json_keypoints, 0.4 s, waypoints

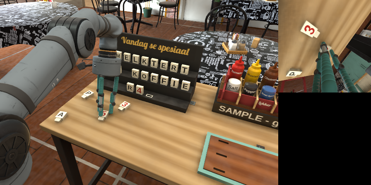R 607 109 24, -38 -7 -92, -29 -94 19, 38. Base. Camera 153 -252 511, 74 35 -58, 43 -90 1
{"arm": {"points": [652.2, 117.9, 134.8, 615.1, 136.7, 18.5, 598.5, 82.1, 29.5]}, "base": [0.0, 0.0, 0.000]}

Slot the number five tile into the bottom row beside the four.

{"arm": {"points": [650.9, 117.1, 138.8, 614.7, 130.9, 22.9, 601.1, 86.9, 31.3]}}
